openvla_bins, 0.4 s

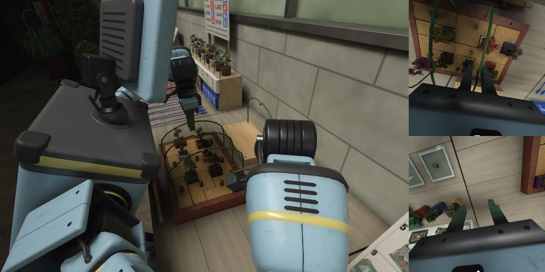R 146 181 445, 8 83 56, -29 -52 81, 51. L -49 -39 781, 9 83 55, -29 -51 81, 19. Base. Camera 601, -8 -83 -56

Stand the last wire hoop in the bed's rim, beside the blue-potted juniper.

128 128 128 128 128 128 118 130 101 113 128 134 132 44 128 128 128
